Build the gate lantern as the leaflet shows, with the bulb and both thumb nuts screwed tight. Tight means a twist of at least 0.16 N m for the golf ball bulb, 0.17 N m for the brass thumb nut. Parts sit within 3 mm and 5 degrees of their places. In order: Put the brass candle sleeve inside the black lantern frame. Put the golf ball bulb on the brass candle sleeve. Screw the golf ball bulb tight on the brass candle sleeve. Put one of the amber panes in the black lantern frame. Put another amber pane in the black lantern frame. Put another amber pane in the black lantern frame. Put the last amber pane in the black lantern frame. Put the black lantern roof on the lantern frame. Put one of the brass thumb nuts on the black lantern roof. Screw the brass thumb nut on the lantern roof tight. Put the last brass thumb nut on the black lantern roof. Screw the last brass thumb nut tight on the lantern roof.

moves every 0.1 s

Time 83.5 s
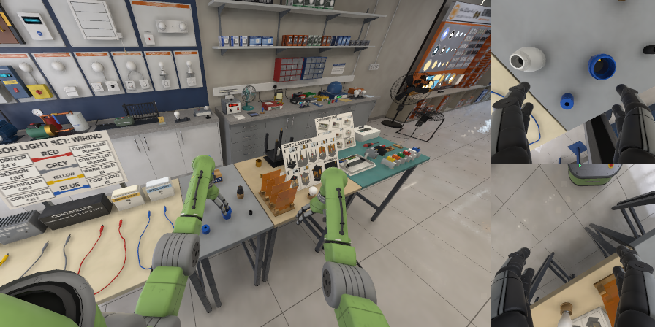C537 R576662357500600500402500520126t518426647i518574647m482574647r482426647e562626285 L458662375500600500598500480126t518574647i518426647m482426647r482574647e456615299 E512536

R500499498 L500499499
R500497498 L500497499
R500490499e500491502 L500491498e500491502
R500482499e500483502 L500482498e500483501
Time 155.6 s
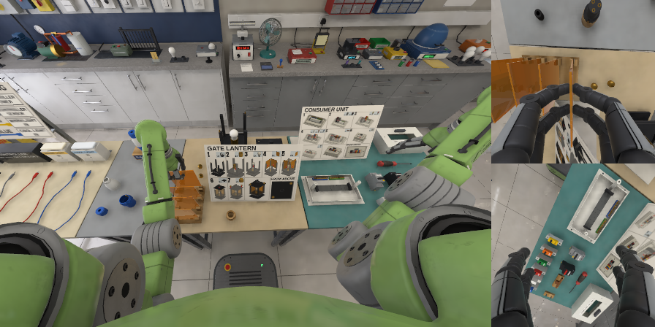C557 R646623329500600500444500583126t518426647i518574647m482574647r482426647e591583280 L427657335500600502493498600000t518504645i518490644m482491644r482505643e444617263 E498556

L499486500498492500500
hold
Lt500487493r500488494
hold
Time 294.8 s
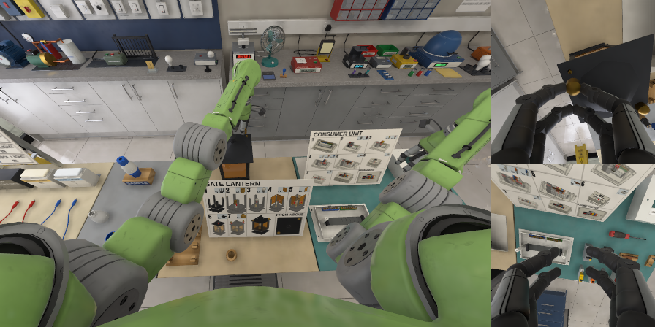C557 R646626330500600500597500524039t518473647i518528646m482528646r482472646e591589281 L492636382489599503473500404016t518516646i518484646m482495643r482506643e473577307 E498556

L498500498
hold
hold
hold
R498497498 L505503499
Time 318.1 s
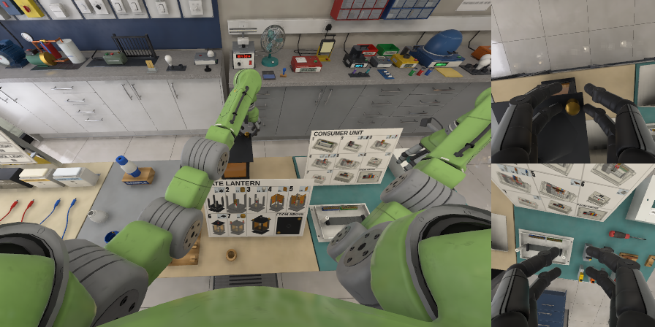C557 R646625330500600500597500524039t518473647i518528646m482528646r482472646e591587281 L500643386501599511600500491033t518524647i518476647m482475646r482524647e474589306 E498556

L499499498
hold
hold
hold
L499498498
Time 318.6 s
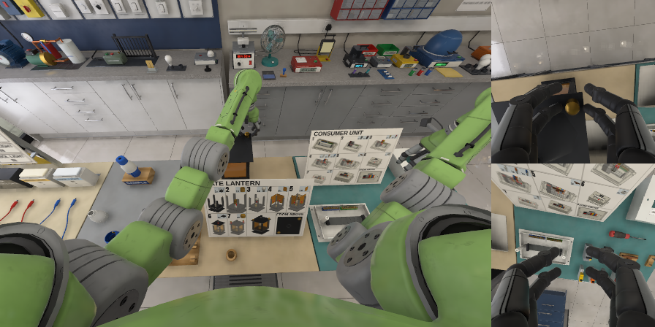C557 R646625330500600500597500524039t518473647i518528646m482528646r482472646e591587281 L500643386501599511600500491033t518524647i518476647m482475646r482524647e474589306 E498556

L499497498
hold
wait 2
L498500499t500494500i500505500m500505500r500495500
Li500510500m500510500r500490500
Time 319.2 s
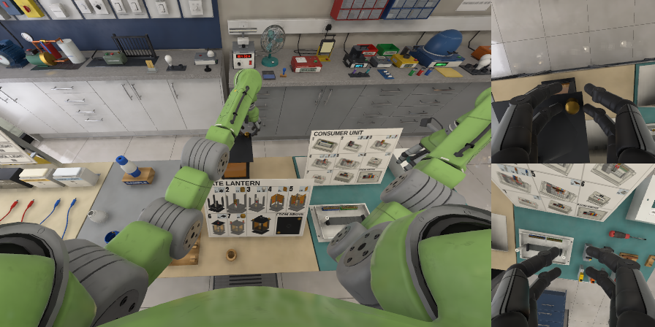C557 R646625330500600500597500524039t518473647i518528646m482528646r482472646e591587281 L500642386501599511600500491031t518523647i518476646m482476646r482524647e474589306 E498556

Lt500494500i500510500m500511500r500490500
L499499498500504500500t500494500i500505500m500505500r500495500
L501499497500523500500t500498499r500498499
L504499496500545500500t500494497i500507497m500509496r500490496
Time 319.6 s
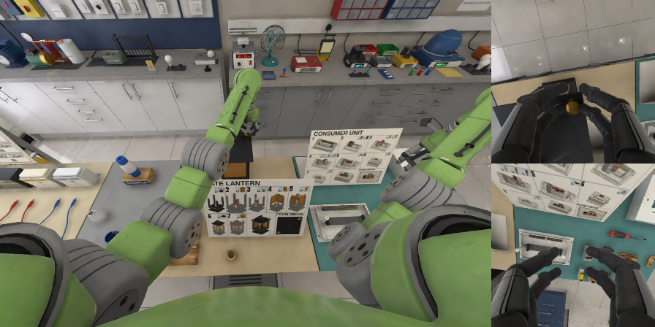C557 R646625330500600500597500524039t518473647i518528646m482528646r482472646e591587281 L501643386502599511598501478015t518515647i518485647m482482647r482518647e474589306 E498556

L505499494500556500500t500489495i500516493m500518492r500481492
L505499493500558499500t500484493i500523489m500526488r500474488
L503499492499559499500t500486493i500521488m500529485r500471485
L502498491500559500500t500491495i500513493m500527487r500473487
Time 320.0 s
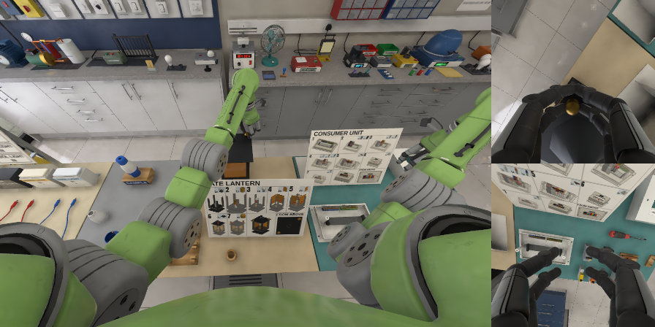C557 R646625330500600500597500524039t518473647i518528646m482528646r482472646e591587280 L503643384509599505550500414000t518507643i518496642m482483646r482516646e473591307 E498556

L501498490500559500500t500493497i500510495m500524489r500476489
L499498490500559500500t500494497i500508496m500522490r500478490
L497498490499559499500t500495497m500521490r500479490
L496498490499559499500t500495498i500507497m500520491r500480491
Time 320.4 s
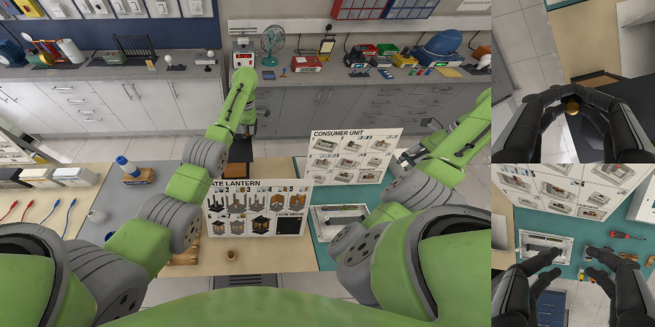C557 R646625330500600500597500524039t518473647i518528646m482528646r482472646e591587280 L504643381510599498479500402000t518507643i518496642m482483646r482516646e473590309 E498556

L495499491500559500500t500496498i500506497
L494499492500559500500i500507497
L492498493500559500500
L492498495500559500500i500506497
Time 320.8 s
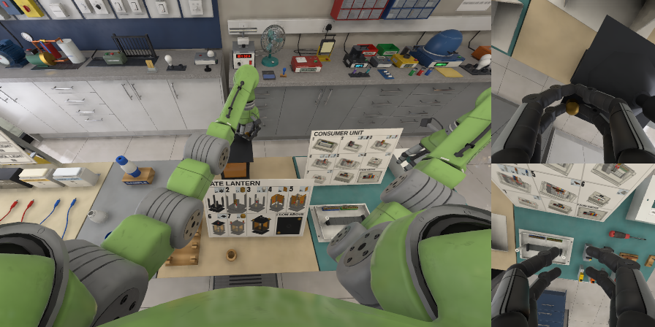C557 R646625329500600500597500524039t518473647i518528646m482528646r482472646e591587280 L501643378505599490408500461000t518508643i518496642m482483646r482516646e474590311 E498556

L491499496500559500500m500520492r500481492
L491498497500559500500
L491498499500559500500
L492499501500558500500
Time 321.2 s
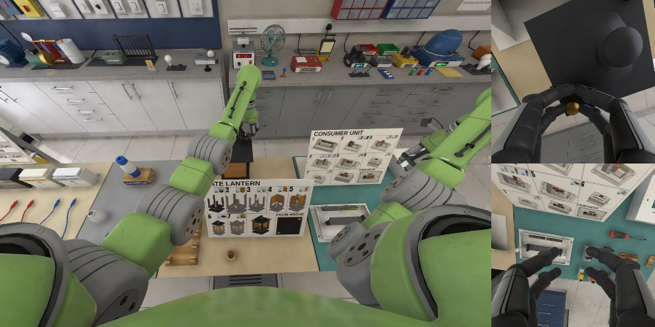C557 R646625329500600500597500524039t518473647i518528646m482528646r482472646e591587280 L498643378496599489410501543000t518508643i518496642m482483646r482516646e475592311 E498556

L493499502500559500500
L494498503500559500500m500519492
L495499504501559500500
L496499505501559499500
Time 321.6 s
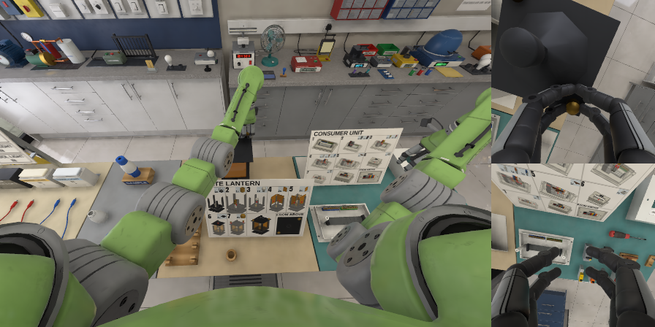C557 R646625329500600500597500524039t518473647i518528646m482528646r482472646e591587280 L496643380489599496472501596000t518508643i518496642m482484646r482516646e476596311 E498556

L498499505500559499500
L499499505500559500500
L501499504501559500500t500496498
L502499503501555500500
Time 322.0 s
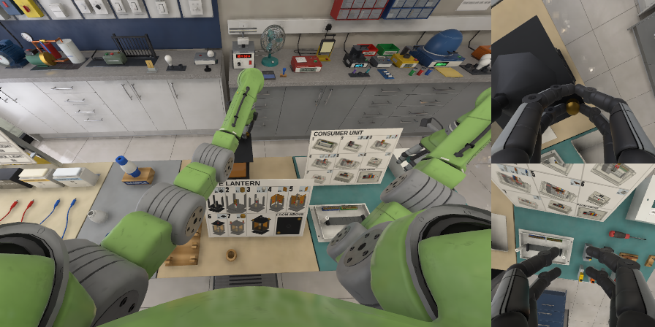C557 R646625329500600500597500524039t518473647i518528646m482528646r482472646e591587280 L496643384490599505553501585000t518508643i518496642m482484646r482516646e476600310 E498556

L501499501500536500500
hold
hold
hold
Lt500497499i500504498m500517493r500483493
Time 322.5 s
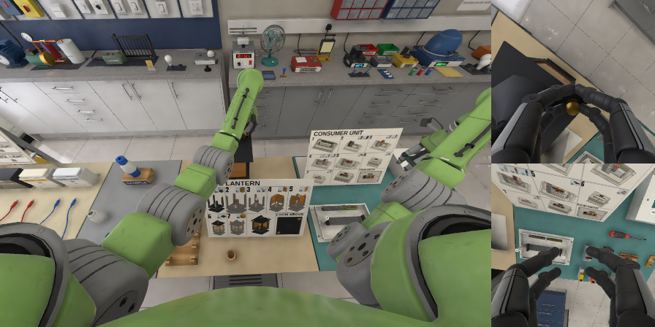C557 R646625329500600500597500524039t518473647i518528646m482528646r482472646e591587280 L497643385493599508577501564000t518508643i518496642m482484646r482516646e476601309 E498556

L498499498500498500500t500505501i500494502m500507497r500492497
Lt500513503i500484504m500496500r500504500
L497498497500494500500t500516503i500480504m500492500r500508500
L496494495500475500500i500484503m500492500r500508500
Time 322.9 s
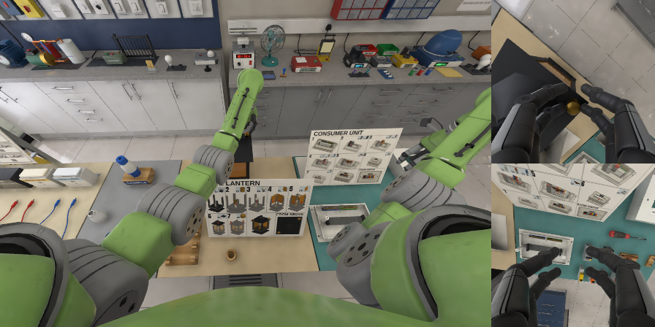C557 R646625330500600500597500524039t518473647i518528646m482528646r482472646e591587281 L497643385492599507572501570024t518521646i518481646m482479646r482521646e476601310 E498556

L495491493500455500500r500506500
L496490492501444500500r500502500
L496492490500441500500m500500501
L498495489500441500500
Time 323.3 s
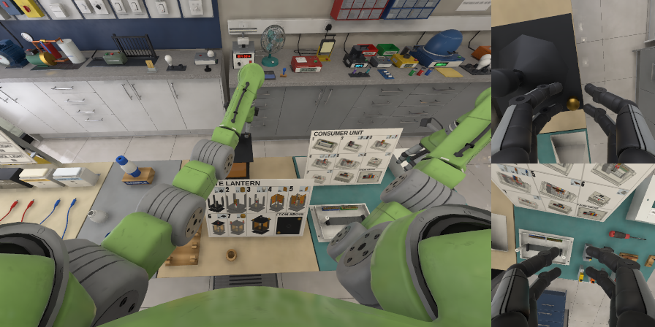C557 R646625330500600500597500524039t518473647i518528646m482528646r482472646e591587281 L495639382489599500501500600033t518525647i518476646m482475647r482525646e476596311 E498556

L499498490500441500500m500501500
L501499490500441500500
L502498491500441500500
L504499492500441500500
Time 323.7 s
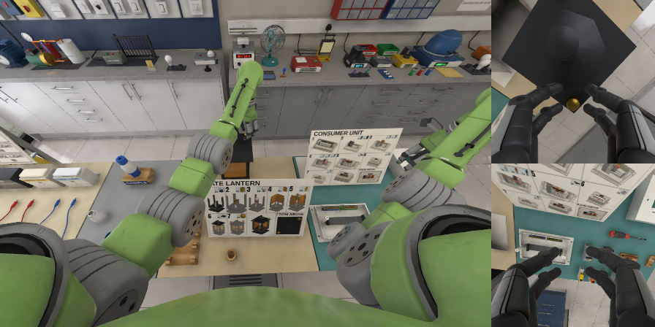C557 R646625330500600500597500524039t518473647i518528646m482528646r482472646e591587281 L496639379492599493433500575033t518525647i518476646m482476646r482525646e476590311 E498556

L505499493500441500500
L506499495500442500500
L506499497500442500500
L506499498500441500500
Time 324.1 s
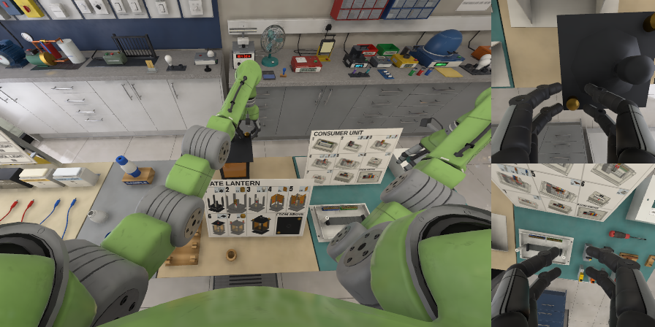C557 R646625330500600500597500524039t518473647i518528646m482528646r482472646e591587281 L500639378499599489400499500033t518525647i518476646m482476646r482525646e475584311 E498556

L506499499500441500500
L505499501500442500500
L505499503500442499500
L504499504500441499500
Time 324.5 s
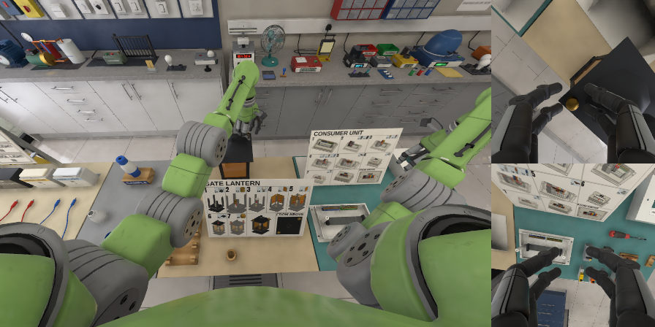C557 R646625330500600500597500524039t518473647i518528646m482528646r482472646e591587281 L503639379509599493442499419033t518525647i518475646m482476646r482525646e473579310 E498556

L502499505500441500500
L500499506501442501500
L499499506501442500500
L498499506501442500500
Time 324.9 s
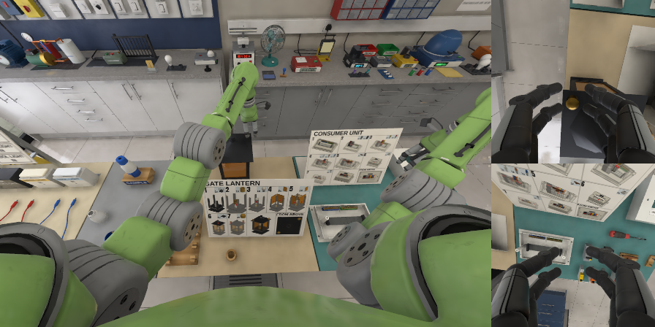C557 R646625330500600500597500524039t518473647i518528646m482528646r482472646e591587281 L504639383511599502522500402033t518525647i518475646m482476646r482525646e473578308 E498556

L497499505500441500500
L495501504500441500500
L493504504500441500500
L492507503501442500500
